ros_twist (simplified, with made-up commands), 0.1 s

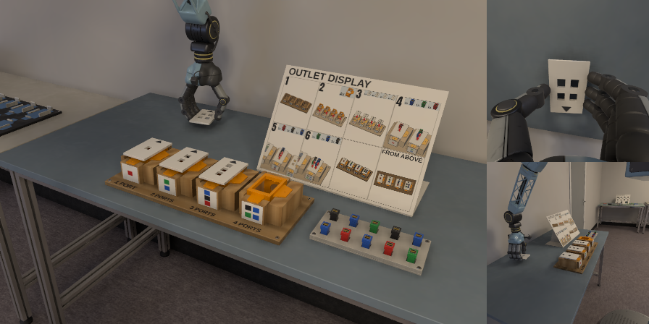R 823 243 48, 1 0 -100, -43 91 0, 65, tips 0 -45 176, 30 43 178, 0 43 178, -30 43 178. Camera -120 -792 577, 66 60 -46, 68 -74 1

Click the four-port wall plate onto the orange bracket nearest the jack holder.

twist: {linear: {x: -0.128, y: -0.225, z: 0.047}, angular: {x: 0.00, y: -0.02, z: -0.10}}
gripper: {position: 0.050}
thumb: {thumb_x: 0.000, thumb_y: 0.000, thumb_z: 0.000}
index: {index_x: 0.000, index_y: 0.000, index_z: 0.000}
middle: {middle_x: 0.000, middle_y: 0.000, middle_z: 0.000}
ring: {ring_x: 0.000, ring_y: 0.000, ring_z: 0.000}
